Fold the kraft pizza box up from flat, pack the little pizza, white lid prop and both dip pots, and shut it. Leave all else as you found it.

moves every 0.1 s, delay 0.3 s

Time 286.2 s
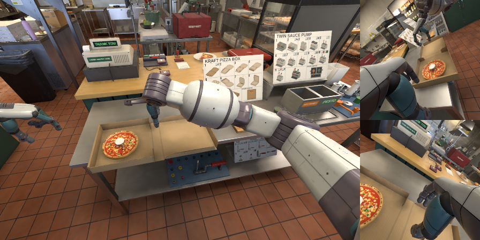C543 R477618379500600502483498598061t521517653i533599654m509599654e592590327 L367612347512599507416514447051t521491653i521394654m508446593e336572222 E489542

R564502518e548489475
R564502518500502500500e546488474
R564502518500502500500e543487473
R564503518500502500500e540486473
R564503518500502500500e537486473
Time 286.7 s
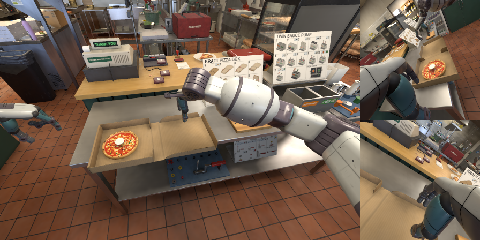C543 R510619388500600502487498599061t521517653i533599654m509599654e618586316 L367612347512599507416514447051t521491653i521394654m508446593e336572222 E489542

R565503518500502500500e535485472
R564504518500502500500e531485473
R564503519500502500500e528485474
R564505518499502500500e525486476
R564504518500503500500e523486477
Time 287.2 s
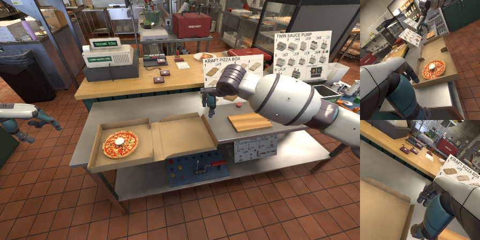C543 R542620397500600502490498599061t521517653i533599654m509599654e638579302 L367612347512599507416514447051t521491653i521394654m508446593e336572222 E489542

R564505518e520487479
R564505518500502500500e517488480
R565505518500502500500e514489483
R564504519500503500500e512489485
R564506518
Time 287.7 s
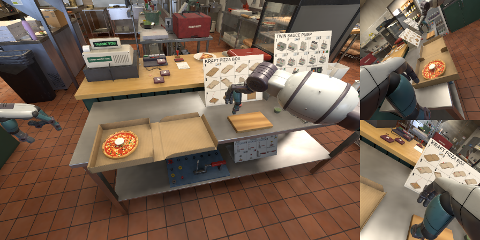C543 R574622406500600502493498600061t521517653i533599654m509599654e651571290 L367612347512599507416514447051t521491653i521394654m508446593e336572222 E489542

R564505518501502500500
R564506518501502500500
R564506518500502499500
R564506519500502499500
R563507519
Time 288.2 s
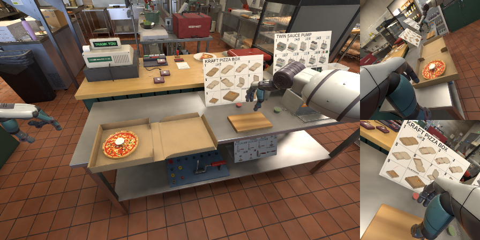C543 R607624415499600501497499600061t521517653i533599654m509599654e656567283 L367612347512599507416514447051t521491653i521394654m508446593e336572222 E489542

R564508519e496500506
R563509518
R557513516
R546517513
R527512509
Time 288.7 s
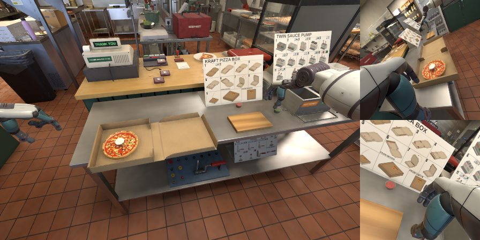C543 R639628424500600501499499600061t521517653i533599654m509599654e656568284 L367612347512599507416514447051t521491653i521394654m508446593e336572222 E489542

R510505504
hold
hold
hold
hold
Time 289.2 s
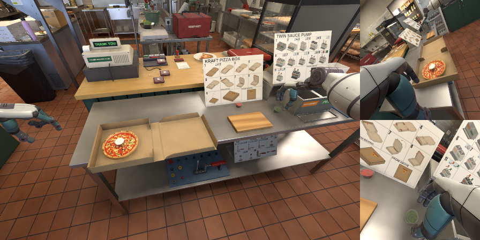C543 R658633429500600501499499600061t521517653i533599654m509599654e651571289 L367612347512599507416514447051t521491653i521394654m508446593e336572222 E489542

hold
R500500501 L500501501
R500500501 L500501501
hold
hold
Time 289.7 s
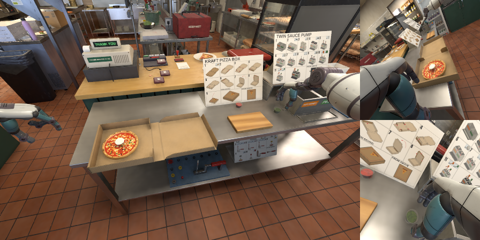C543 R659633429500600502499498600061t521517653i533599654m509599654e652571289 L367612347512599507416514447051t521491653i521394654m508446593e336572222 E489542

hold
R498514505500497501500
R497528509500494501500
R497536509500494500500
R499530506
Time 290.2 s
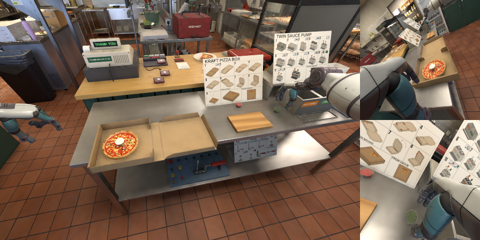C543 R659633429500600502499498600061t521517653i533599654m509599654e651571290 L367612347512599507416514447051t521491653i521394654m508446593e336572222 E489542

R500523502
R499517500
R500509500
hold
hold
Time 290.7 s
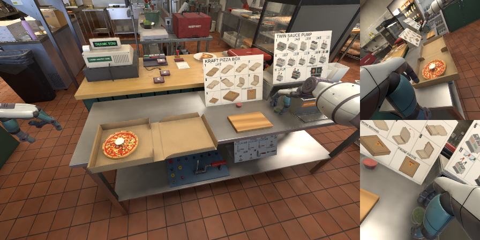C543 R658648432500600502493498600061t521517653i533599654m509599654e645577295 L367612347512599507416514447051t521491653i521394654m508446593e336572222 E489542

Rt500502500i500499500m500498500
Rt500506500i500495500m500495500
Rt500509500i500492500m500491500
Rt500511500i500489500m500490500
Rt500510500i500489500m500489500
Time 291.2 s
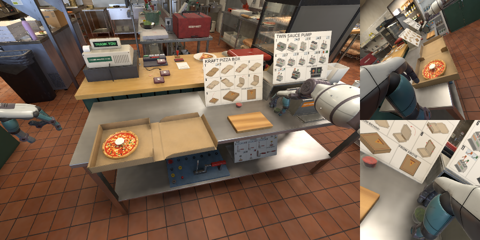C543 R658649432500600502493498600060t521518653i533599654m509598654e645579295 L367612347512599507416514447051t521491653i521394654m508446593e336572222 E489542

Rt500510500i500489500m500494500
Rt500502500i500496500m500495500
Rt500497500i500496500m500500499
Rt500504499i500499500m500496499
Rt501512497i500497499m500495498
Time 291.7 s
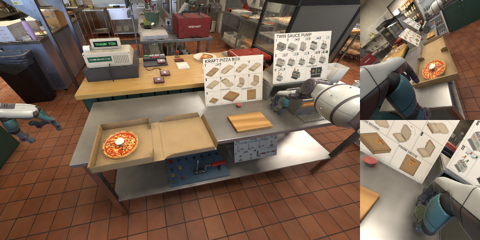C543 R658649432500600502493498600034t521530654i533584655m509586655e645579295 L367612347512599507416514447051t521491653i521394654m508446593e336572222 E489542

Rt501517497i499496499m499493498
R500498500t501514497
R500496500t501514497i499494499m500492498
R500491500
R500487499
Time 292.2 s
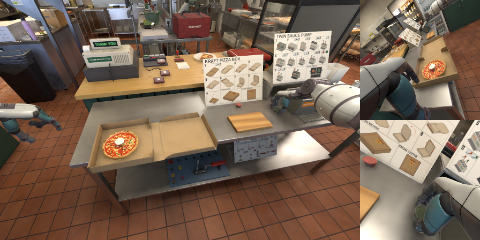C543 R658649432500600502493498600032t522531653i533583654m509585655e645579295 L367612347512599507416514447051t521491653i521394654m508446593e336572222 E489542

R501478497e509487495
R502470494
R502465493
R502468492
R501480495
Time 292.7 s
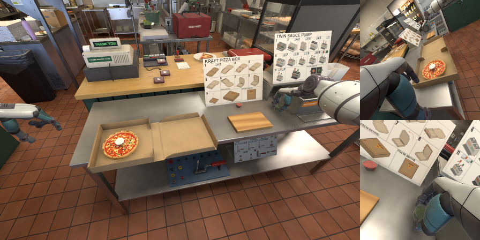C543 R658643431500600502493498600032t522531653i533583655m509585655e647576294 L367612347512599507416514447051t521491653i521394654m508446593e336572222 E489542

hold
R499501501
hold
hold
hold
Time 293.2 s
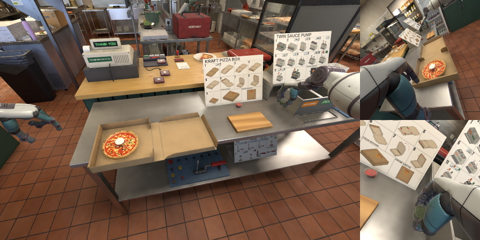C543 R658632429500600502493498600032t522531653i533583655m509585655e651570290 L367612347512599507416514447051t521491653i521394654m508446593e336572223 E489542

R500499499
R500499499 L500499499
R500499499
hold
hold
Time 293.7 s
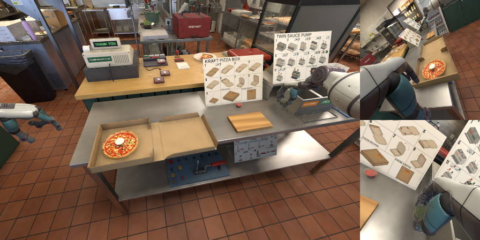C543 R658632429500600502493498600032t522531653i533583655m509585655e651571290 L367612347512599507416514447051t521491653i521394654m508446593e336572222 E489542

hold
R483493496500499500500
R465487492
R450486488500498500500 L499500499
R446491487
R443496487e506495493
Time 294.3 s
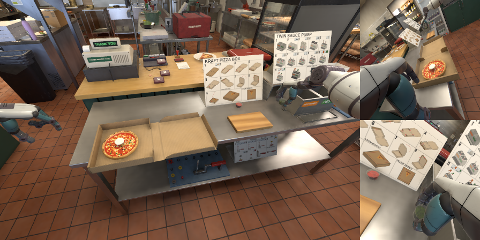C543 R654630428500600502492498600032t522531653i533583655m509585655e652570289 L367612347512599507416514447051t521491653i521394654m508446593e336572222 E489542

R444497487499499500500e504495496
R444497487500498500500
R444497487500498501500
R444498487
R444498487499498501500 L500500500
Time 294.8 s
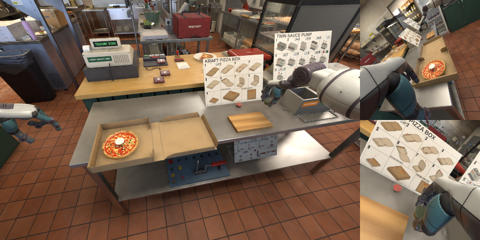C543 R627626422501600502490498600032t522531653i533583655m509585655e656567284 L367612347512599507416514447051t521491653i521394654m508446593e336572222 E489542

R444499487
R444499488500498500500t500513497e492505510
R443500488e490505512
R444499488500498500500
R443500487
